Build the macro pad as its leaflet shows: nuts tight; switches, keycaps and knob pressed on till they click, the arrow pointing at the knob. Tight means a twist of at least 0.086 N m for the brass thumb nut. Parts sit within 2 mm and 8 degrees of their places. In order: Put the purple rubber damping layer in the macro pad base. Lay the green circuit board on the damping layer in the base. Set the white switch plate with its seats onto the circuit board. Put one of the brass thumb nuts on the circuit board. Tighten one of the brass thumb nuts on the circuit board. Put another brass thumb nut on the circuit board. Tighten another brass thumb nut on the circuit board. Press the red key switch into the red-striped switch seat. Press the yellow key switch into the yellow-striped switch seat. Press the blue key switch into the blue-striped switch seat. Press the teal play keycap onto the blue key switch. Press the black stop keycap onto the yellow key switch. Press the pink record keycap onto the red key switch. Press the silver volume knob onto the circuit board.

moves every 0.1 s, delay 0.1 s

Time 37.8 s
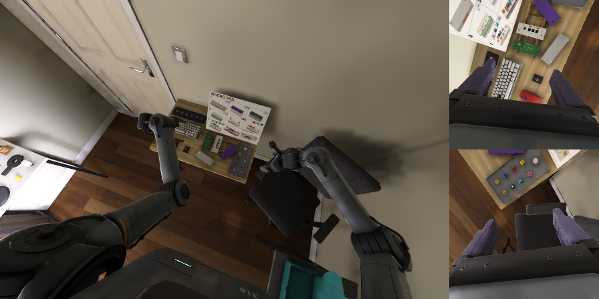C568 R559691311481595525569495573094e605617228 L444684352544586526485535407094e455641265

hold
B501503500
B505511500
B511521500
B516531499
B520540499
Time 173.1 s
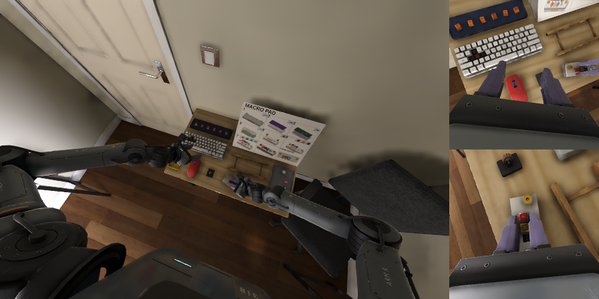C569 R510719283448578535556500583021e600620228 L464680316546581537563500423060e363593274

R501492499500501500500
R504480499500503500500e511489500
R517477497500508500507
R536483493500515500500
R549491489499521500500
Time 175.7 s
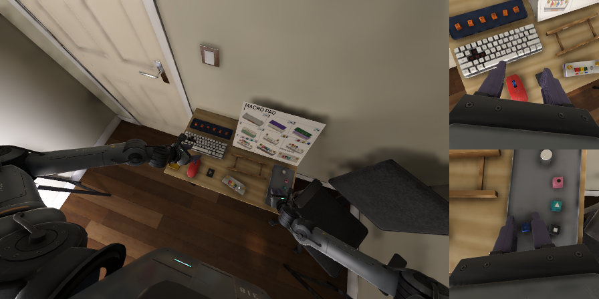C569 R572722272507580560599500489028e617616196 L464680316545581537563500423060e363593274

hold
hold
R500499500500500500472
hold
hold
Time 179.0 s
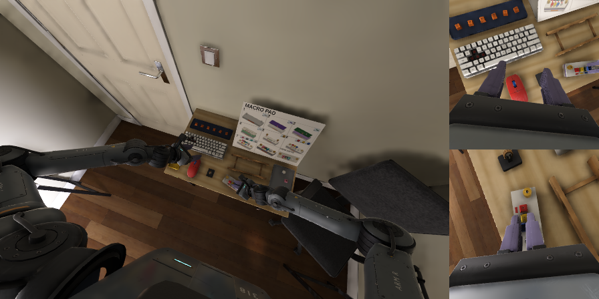C569 R514716281450580534556500583013e603617227 L464680316545581537563500423060e363593274

R500504500
R500504499
R500503500
R500503500
hold
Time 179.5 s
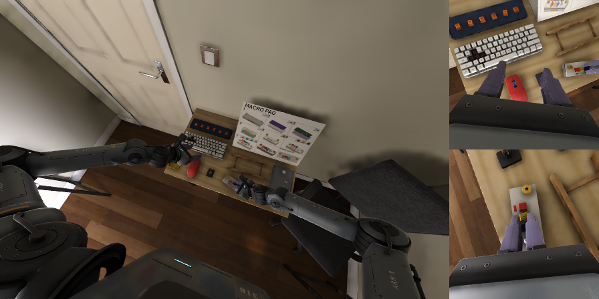C569 R514718281450579534556500583013e602618227 L464680316546581537563500423060e363593274

hold
R500504500
R500506500
R500508500
R500509500
R500509500
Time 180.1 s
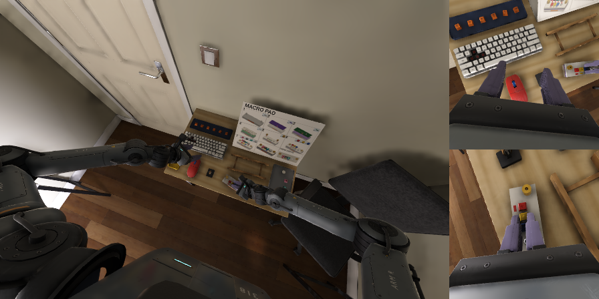C569 R514719281449579534556500583013e602618227 L464680316546581537563500423060e363593274

hold
R500505501
R500501500
R500500501
hold
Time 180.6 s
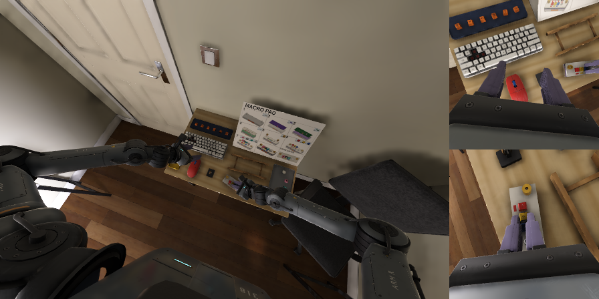C569 R514719281450580534556500583013e602618227 L464680316546581537563500423060e363593274

hold
hold
R500500501500500500510
R500500501500500500508
hold
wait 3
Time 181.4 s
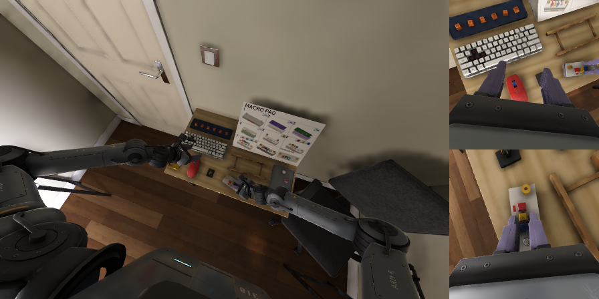C569 R514719281450580534556500583021e602618227 L464680316546581537563500423060e363593274

R502492499
R507478499
R523475499500499500509
R544483498500497500500
R558493496500496500500
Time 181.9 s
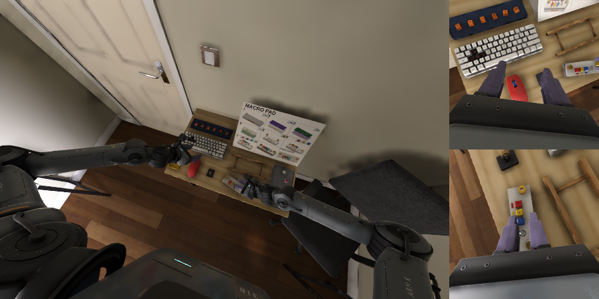C569 R521711280449580533555500584021e608613225 L464680316546581537563500423060e363593274

R562498496500496500500
R562500496500496501500
R561500497500495501500e517480484
R562500497500495500500e514481487
R562500497500495500500e510486489
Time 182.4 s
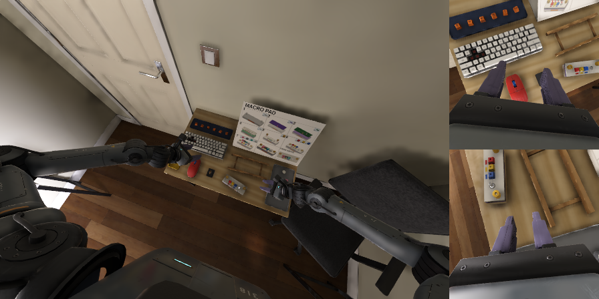C569 R552709278447579530549500587030e620601213 L464680316546581537563500423060e363593274

R561503496500496500500e507489491
R559506497500497500500
R547511498500497500500
R528517498
R512516499
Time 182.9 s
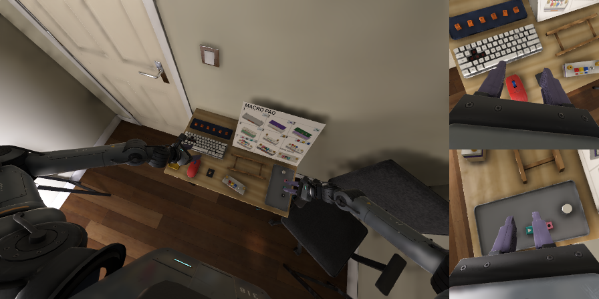C569 R585713276444579526542500591030e623596209 L464680316546581537563500423060e363593274

R504509500
R502503501
hold
hold
R497507501
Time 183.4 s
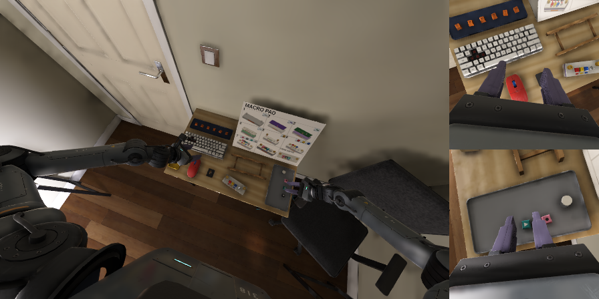C569 R587716276444579526542500591030e622599211 L464680316546581537563500423060e363593274

R495514502
R495515501
R498513500
R500509500
R500506500
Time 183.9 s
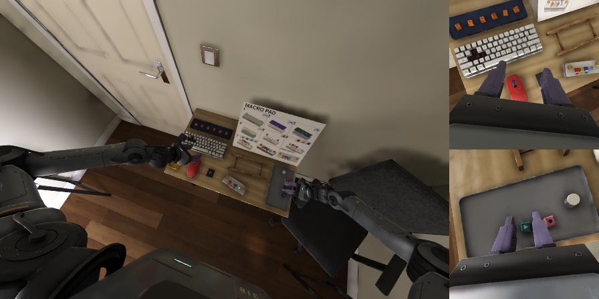C569 R586723276444579525542500591030e619603213 L464680316545581537563500423060e363593274

hold
hold
R501500500500500500470
hold
R500500500
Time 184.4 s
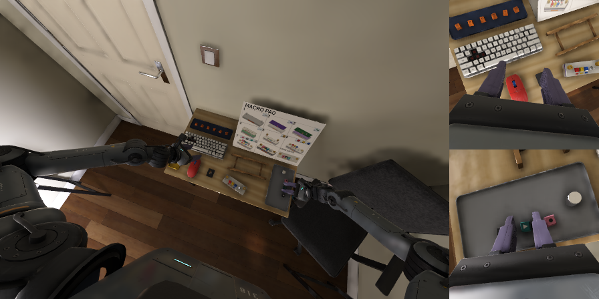C569 R586724276444579526542500591030e618604214 L464680316546581537563500423060e363593274

hold
hold
hold
hold
hold
R499482500500502500500
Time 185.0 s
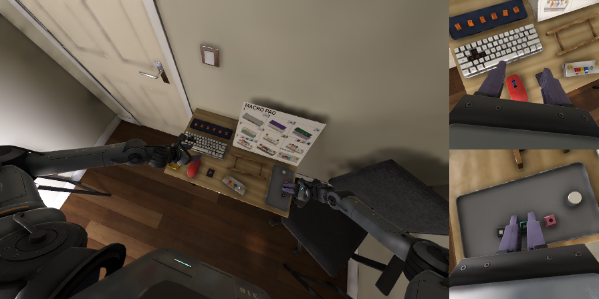C569 R586724276444579526542500591016e618604214 L464680316546581537563500423060e363593274

R494467501500507500500
R478468501500518500500
R457477502500528500500
R448486502500534500500
R451493504501536501500
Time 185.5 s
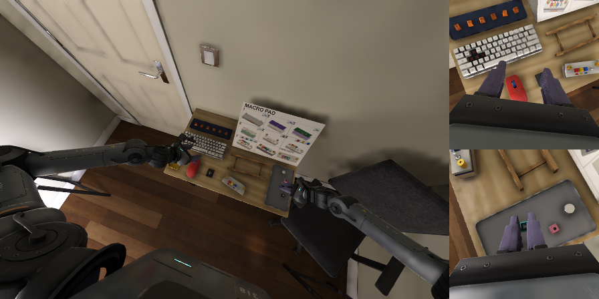C569 R576711277453580539564500577015e624598203 L464680316546581537563500423060e363593274

R455498504501536500500e489525500
R456500503501536500500e483531509
R457500503501536500500
R457500502500536500500
R455501502500536499500
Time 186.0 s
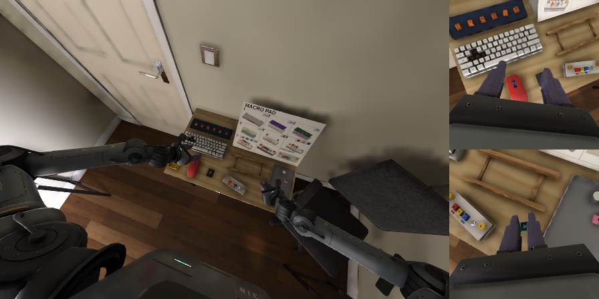C569 R550709279488579560598500519015e617613203 L464680316545581537563500423060e363593274

R453502503500536499500
R449503502500535499500
R448503502500532499500
R459506503500523499500
R475510502500513499500
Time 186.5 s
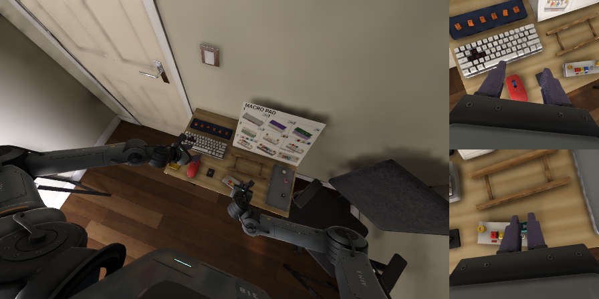C569 R524710280528579555589501454015e585635223 L464680316545581537563500423060e363593274

R490509500
R496504501500501500500
hold
hold
hold
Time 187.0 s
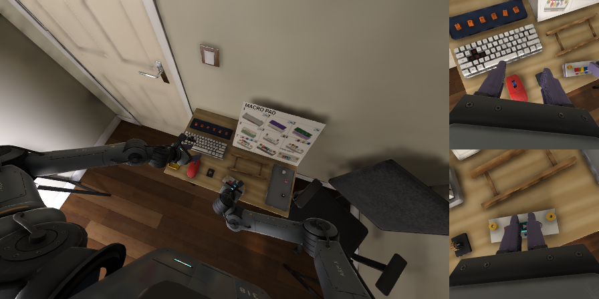C569 R517713281535579551583500444015e574638226 L464680316546581537563500423060e363593274

hold
R500502500
R500505500
R500505500
R500504500
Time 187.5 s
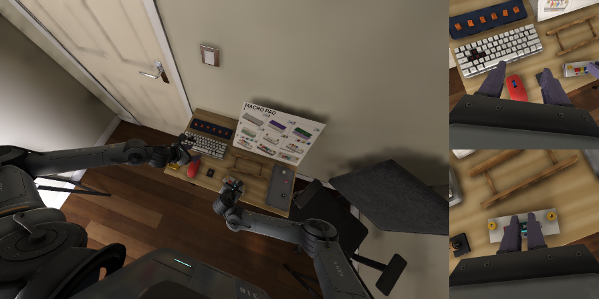C569 R517714281535579551583500444015e574639226 L464680316545581537563500423060e363593274

R500503500
R500503500
R500504500
R500504500
hold
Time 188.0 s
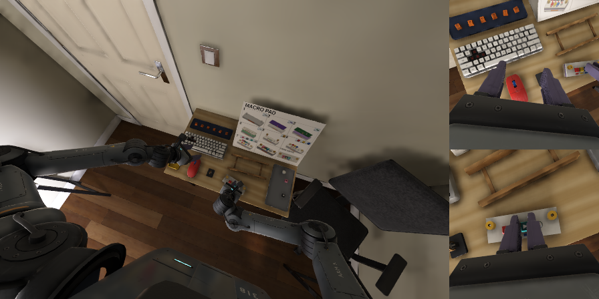C569 R517716281534579551583500444015e573639225 L464680316545581537563500423060e363593274

hold
R500504500
R500506500
R500508500
R500509500
hold
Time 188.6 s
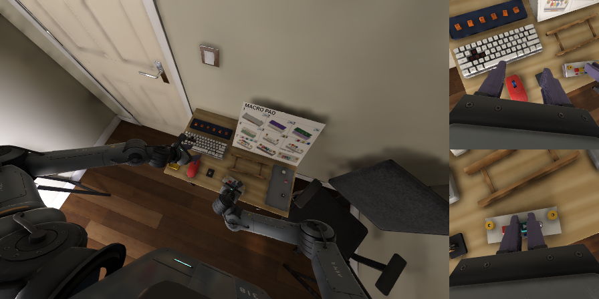C569 R517716281535579551582500443015e573640225 L464680316546581537563500423060e363593274

hold
R500505500
R500501500
R500500500
hold
hold
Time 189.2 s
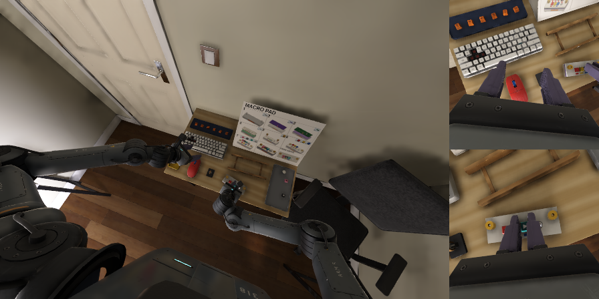C569 R517716281535579551583500444015e573639225 L464680316546581537563500423060e363593274

hold
R500500500500501500510
R500500500500501500508
hold
hold
R501498499
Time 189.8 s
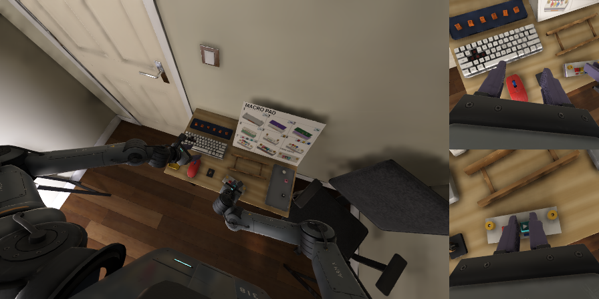C569 R517716281535579550582500443021e573640225 L464680316545581537563500423060e363593274

R507489498500499500500
R516480497500499500507
R534483494500499500500
R549491490500499500500
R557497488500498500500
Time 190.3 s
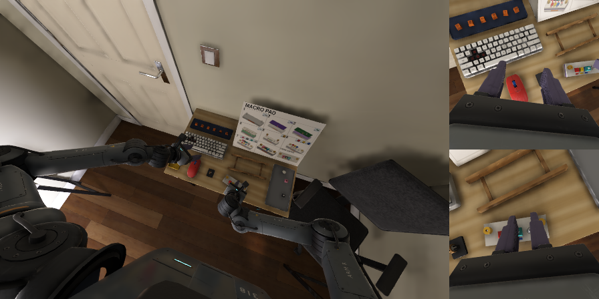C569 R525710279534579551583500444023e583635225 L464680316546581537563500423060e363593274

R557499488500498500500
R556500488500498500500e541485458
R556500488500498500500
R557501488500497500500
R557502489500497500500
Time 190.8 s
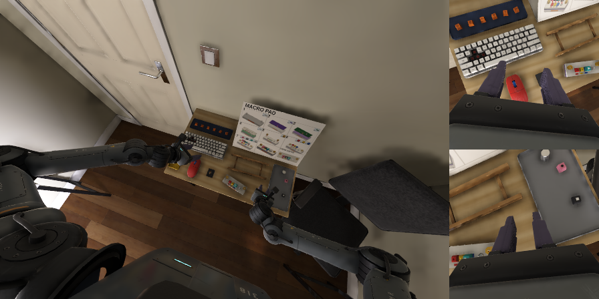C569 R556709272532579552585500447030e607626205 L464680316546581537563500423060e363593274

R554506489
R548510490500499500500
R532515493500499500500
R516517496500499500500
R505513499
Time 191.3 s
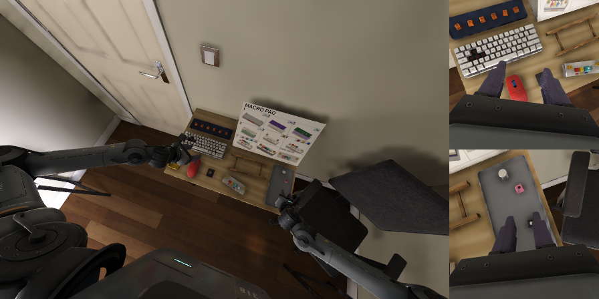C569 R583714266530579553587500450030e617615188 L464680316546581537563500423060e363593274

R501506500
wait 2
R500500500
hold
R501501501
R502507502500498500500
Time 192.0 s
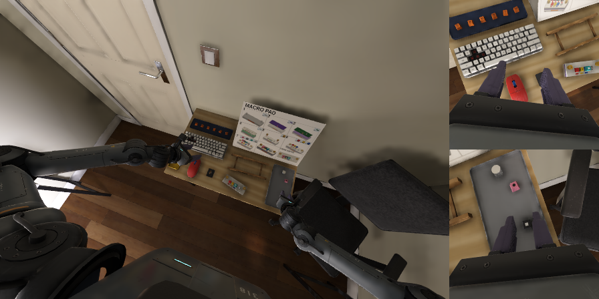C569 R584717266530579553587500451030e617616188 L464680316546581537563500423060e363593274

R503513504500497500500
R502515502
R500513501
R499509500
R500505500
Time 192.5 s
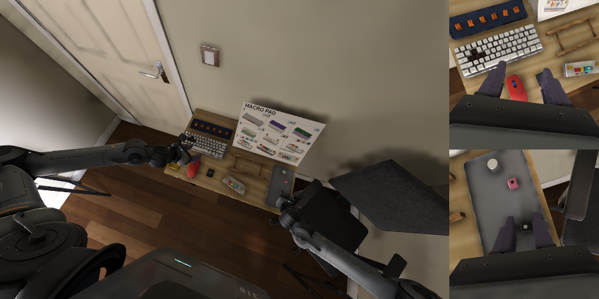C569 R585723267529579554588500453030e615619190 L464680316545581537563500423060e363593274

R500502500
hold
R500500500500500500470
hold
hold
hold
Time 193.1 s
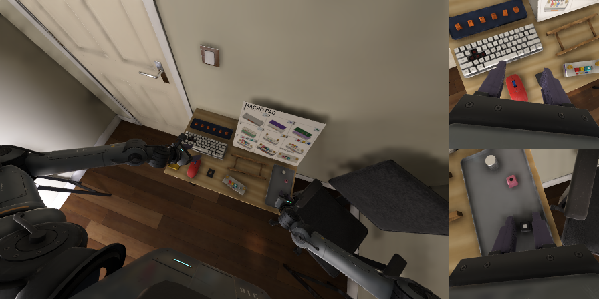C569 R585724267529579554588500453025e615620190 L464680316546581537563500423060e363593274

hold
hold
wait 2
R500484500500498500500
R497468501500496500500
R481466504500488500500
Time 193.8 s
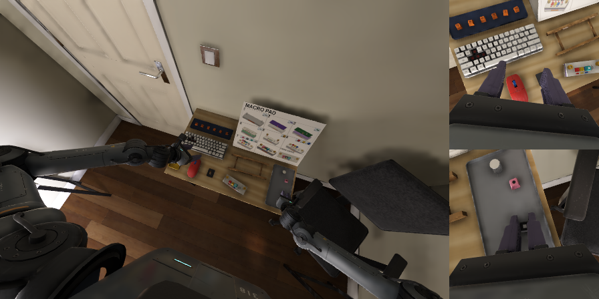C569 R585719267528579554589500455017e616618189 L464680316545581537563500423060e363593274

R461473508500479500500
R448483511500473500500
R444492511500469501500
R445498511500467501500
R446500511500466500500
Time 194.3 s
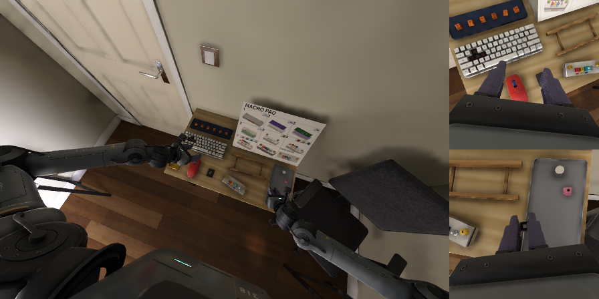C569 R561709272500579561600500500017e619614191 L464680316545581537563500423060e363593274

R446500511500466500500e494501529
R447500510499466501500
R446500511499467501500
R444501511500468500500
R444502511500471500500
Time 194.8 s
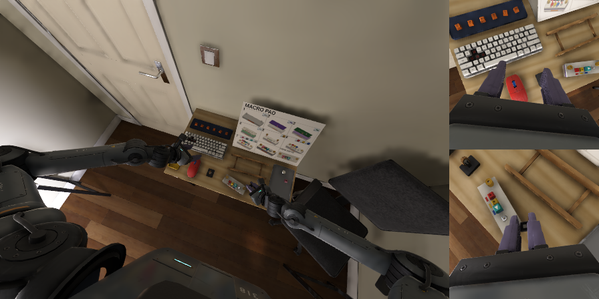C569 R531709279464579549580500560017e614615207 L464680316546581537563500423060e363593274

R449503510499477500500
R465507507499485500500
R480511504500492500500
R492509501500496500500
R497504500
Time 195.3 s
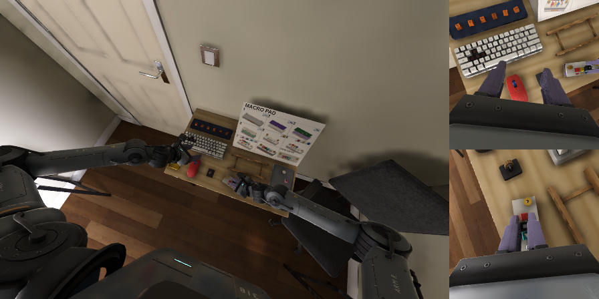C569 R511713283450579535557500582017e603619225 L464680316545581537563500423060e363593274

hold
hold
R500502500
R500505501
R500505500
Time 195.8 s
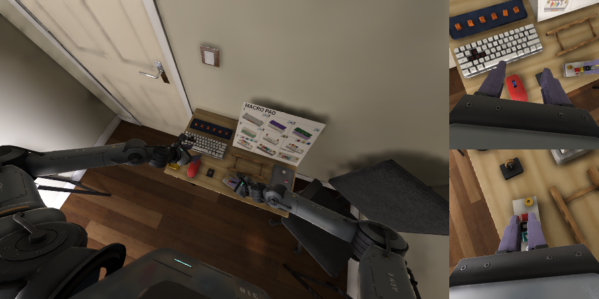C569 R510714283450579534556500583017e602620225 L464680316546581537563500423060e363593274

R500504500
R500504500
R500504500
R500503500
R500503500
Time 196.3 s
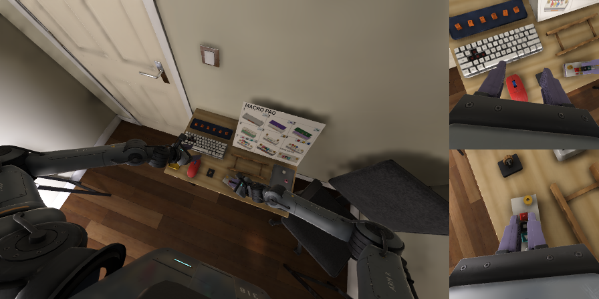C569 R510717283450579534556500583017e601621225 L464680316545581537563500423060e363593274

hold
R500501500
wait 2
R500503500
R500505500
R500507500
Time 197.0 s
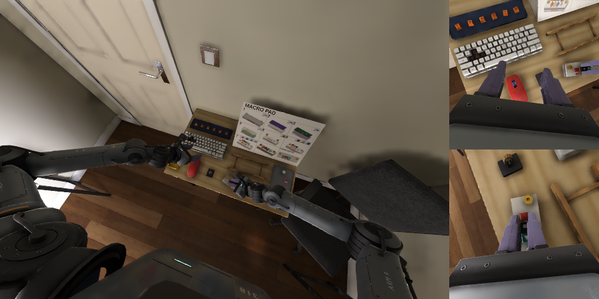C569 R510717283450579534556500583017e600621225 L464680316546581537563500423060e363593274

R500509500
hold
hold
R500504500
R500500500
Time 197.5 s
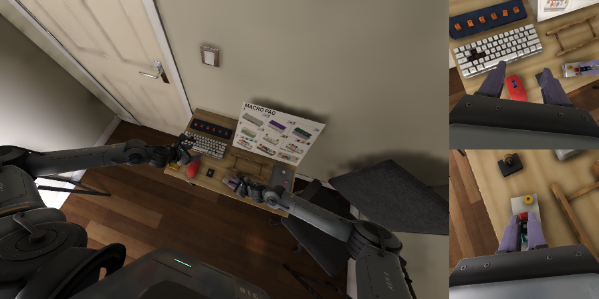C569 R510717283449579534556500583017e600622225 L464680316546581537563500423060e363593274

R500499500
hold
hold
R500499500500500500510
R500499500500500500508
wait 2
